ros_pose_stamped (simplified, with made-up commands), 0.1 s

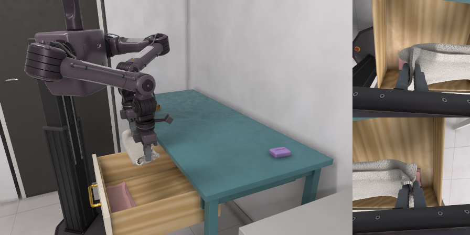R 448 -274 917, -4 8 -100, 58 -81 -9, 7. L 310 -81 918, 5 -5 -100, 58 -81 7, 9. Base. Camera 764 -1070 1383, -23 91 -35, 97 24 -3
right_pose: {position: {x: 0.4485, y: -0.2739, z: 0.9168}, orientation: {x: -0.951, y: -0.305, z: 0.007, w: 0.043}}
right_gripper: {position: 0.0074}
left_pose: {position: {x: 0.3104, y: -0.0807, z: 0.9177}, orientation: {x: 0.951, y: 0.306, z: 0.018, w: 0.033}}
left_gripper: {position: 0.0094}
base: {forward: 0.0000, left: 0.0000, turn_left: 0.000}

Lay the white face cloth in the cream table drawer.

right_pose: {position: {x: 0.4526, y: -0.2641, z: 0.9179}, orientation: {x: -0.951, y: -0.305, z: 0.011, w: 0.037}}
right_gripper: {position: 0.0060}
left_pose: {position: {x: 0.3146, y: -0.0703, z: 0.9172}, orientation: {x: 0.951, y: 0.305, z: 0.013, w: 0.038}}
left_gripper: {position: 0.0051}
base: {forward: 0.0005, left: 0.0018, turn_left: 0.003}
